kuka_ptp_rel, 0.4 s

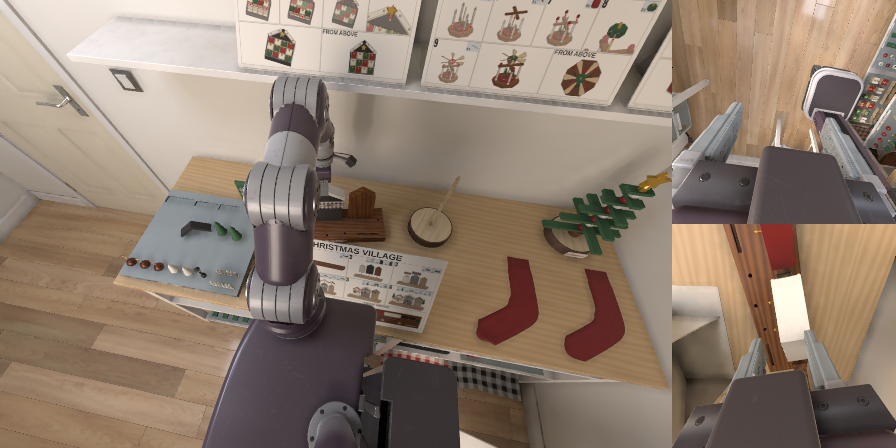R joints 86 37 30 78 0 34 -98, 92 -628 253, 0 -1 -100, 21 -98 1, 47. L joints 48 19 21 107 0 33 -48, 300 453 341, 0 0 -100, 0 -100 0, 94. Torso joints 882. Base. Head -80 59. Camera -48 -68 962, 9 -51 -86, -98 -17 0

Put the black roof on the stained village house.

R: PTP_REL {A1 -0.10, A2 -1.51, A3 0.86, A4 1.79, A5 0.01, A6 -1.13, A7 0.09}
